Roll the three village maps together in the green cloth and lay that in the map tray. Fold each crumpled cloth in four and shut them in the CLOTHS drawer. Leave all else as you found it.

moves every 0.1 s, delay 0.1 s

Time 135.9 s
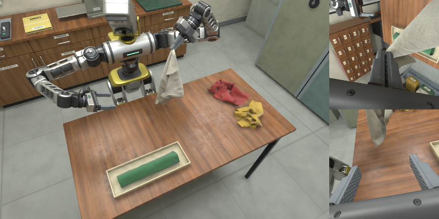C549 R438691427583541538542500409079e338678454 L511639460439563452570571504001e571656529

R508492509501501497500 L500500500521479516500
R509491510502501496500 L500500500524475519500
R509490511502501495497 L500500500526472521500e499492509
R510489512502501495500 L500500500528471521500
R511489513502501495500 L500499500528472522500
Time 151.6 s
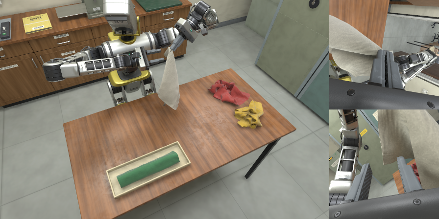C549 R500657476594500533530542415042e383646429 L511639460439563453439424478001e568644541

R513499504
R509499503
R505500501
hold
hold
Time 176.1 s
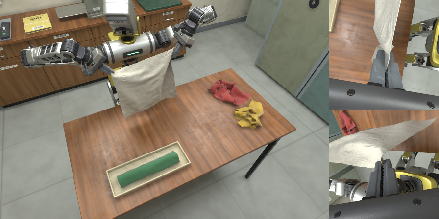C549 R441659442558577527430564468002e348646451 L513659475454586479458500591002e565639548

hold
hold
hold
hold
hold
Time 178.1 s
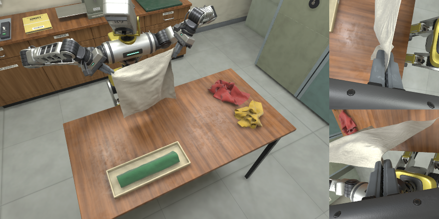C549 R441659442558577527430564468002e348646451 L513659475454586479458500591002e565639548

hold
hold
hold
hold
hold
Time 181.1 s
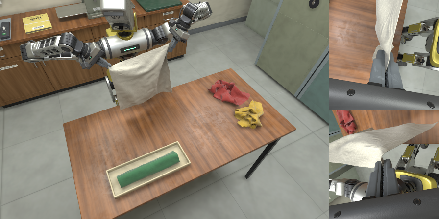C549 R436659453558577527430564468002e342646463 L508659486455587479458500591002e559638559

hold
hold
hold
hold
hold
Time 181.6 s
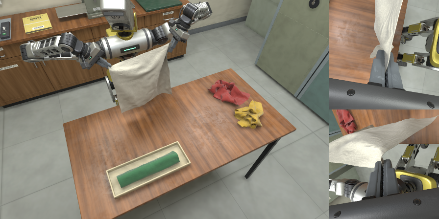C549 R436659453558577527430564468002e342646463 L508659486455587479458500591002e559638559

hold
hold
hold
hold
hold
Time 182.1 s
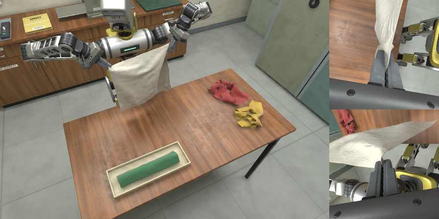C549 R436659453558577527430564468002e342646463 L508659486455587479458500591002e559638559

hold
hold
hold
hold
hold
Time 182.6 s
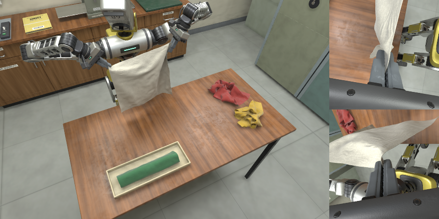C549 R436659453558577527430564468002e342646463 L508659486455587479458500591002e559638559

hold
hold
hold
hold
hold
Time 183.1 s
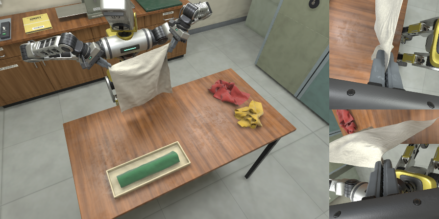C549 R436659453558577527430564468002e342646463 L508659486455587479458500591002e559638559

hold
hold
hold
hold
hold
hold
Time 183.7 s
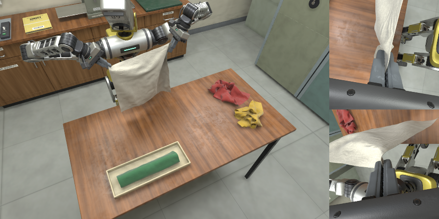C549 R436659453558577527430564468002e342646463 L508659486455587479458500591002e559638559

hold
R498500504 L498502505501500499500
R495501509 L497505510501500497500
R492501514e493512501 L496506515501500496500
R491501516 L495507518502500495500e503506503
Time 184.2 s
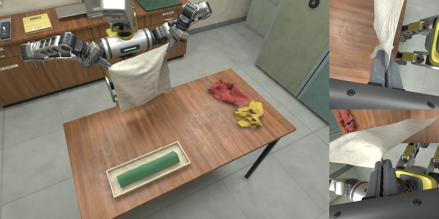C549 R435659455558577527430564468002e341647463 L507660488457588480458500591002e560639560

R491501517 L494507519503500495500
R490501519 L493508520503500495500
R489501520 L493509521503500494500e502505503
R489501519 L493509521503500494500
R490502518 L494510520503501494500
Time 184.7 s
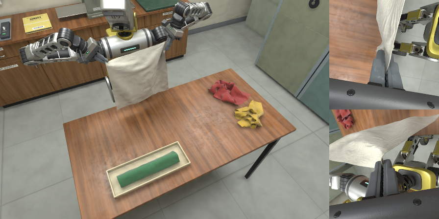C549 R429660465558577526430564468002e336653466 L504664499466593484458501591002e561641563

R491502517e495511502 L495510519503501495500
R492502515e496512500 L495511517503500495500e503504500
R494503512 L496512514502500495500
R496503509 L497513509502500496500
R497504506 L498512506502500498500
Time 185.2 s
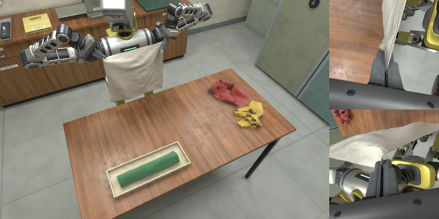C549 R425661473558577527430564468002e333659468 L501670509476596488458500591002e561643564

R499509500 L501515501501500498500
R502516496 L503519496
R503520493 L504521493501500499500
R504522490500500501500 L505521491501500499500
R505521487499500501500 L506519489
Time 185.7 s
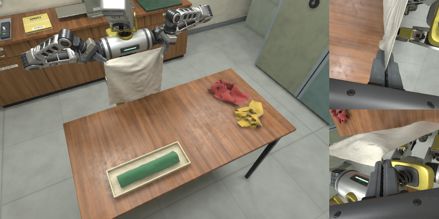C549 R425667473558577527430564468002e332663468 L502680509479597490458500591002e563645563

R507518486499500501500 L507516486500500498500
R508515484 L509515484501500498500
R508514481 L509514482501500498500
R509514479499500501500 L510514480e499498489
R510513479 L511513479500500498500
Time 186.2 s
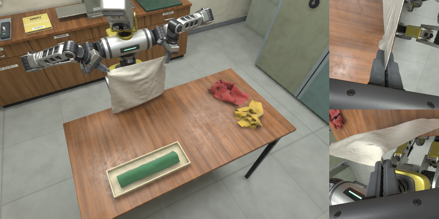C549 R428677465557578527430563467002e333664466 L506689501482598492458499591002e564647558

R510514479500501501500 L511514479500500498500
R510516478500501501500 L511516479501500498500
R510518478499500501500 L511518479501500497500
R510520478e508494492 L511519479501500497500
R510522478499501501500 L511522478501500497500
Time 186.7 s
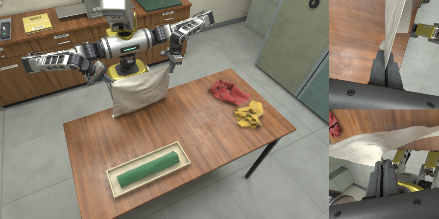C549 R434686453555579526428561467002e338661461 L512698489486599494458500591002e564646549

R510523477 L512523477
R510524477499500501500 L512524478501500498500e498502482
R510523478499500501500 L511524479501500497500
R510522479 L510522480500500497500
R509521480500501501500 L510521481500500498500
